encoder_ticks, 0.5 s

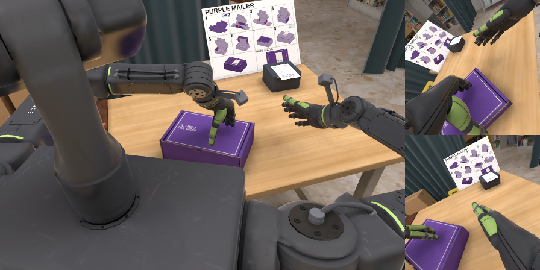R joints 76 62 -87 92 117 -32 35, 552 -202 923, -9 82 -56, 98 -3 -20, 29, tips 56 104 74, 27 143 97, 5 153 102, -17 145 98, -39 120 88. L joints 92 15 -93 96 64 -75 66, 493 -45 924, -11 5 -99, -94 32 12, 96, tips 15 12 123, 21 -105 124, 4 -105 127, -12 -107 122, -27 -101 104. Torso joints 376. Base. Camera -144 -157 1461, 74 20 -64, 21 -98 -6
2913,2756,1054,3089,3381,1687,2449,29,56,104,74,27,143,97,5,153,102,-17,145,98,-39,120,88,3093,2218,995,3137,2774,1200,2800,96,15,12,123,21,-105,124,4,-105,127,-12,-107,122,-27,-101,104,376,0,0,2048

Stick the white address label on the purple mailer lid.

2928,2920,1048,3157,3159,1811,2403,29,55,103,75,27,143,97,5,153,102,-18,145,98,-40,123,85,3102,2263,1045,3102,2931,1280,2429,96,15,12,123,21,-106,124,4,-106,126,-12,-107,122,-27,-104,102,377,0,0,2048
